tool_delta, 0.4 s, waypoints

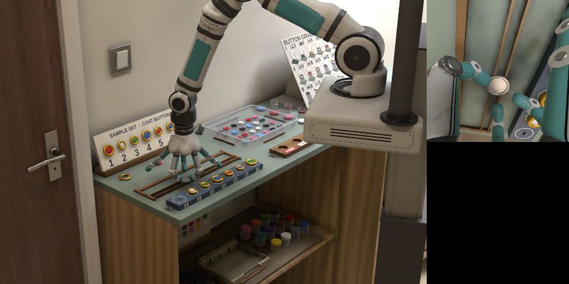R -94 929 1865, 0 100 0, 11 0 -99, 44, tips 0 -30 133, 112 -36 130, 18 24 133, -17 24 132, -113 -37 129. Base. Camera 955, 0 40 92, 100 1 0

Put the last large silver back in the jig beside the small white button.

R499500516499500498496t500502500i501500499m499499500r501499500l501501501 B500500500
